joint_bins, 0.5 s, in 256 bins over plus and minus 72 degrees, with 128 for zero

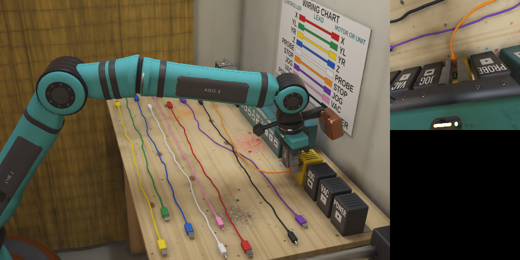R joints 8 28 69 2 75 -15, 960 -126 891, 14 2 -99, -10 99 0, 12. Camera 517 -1138 1587, 15 87 -48, 99 -17 0

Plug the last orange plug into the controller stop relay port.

128 128 128 128 129 128 62
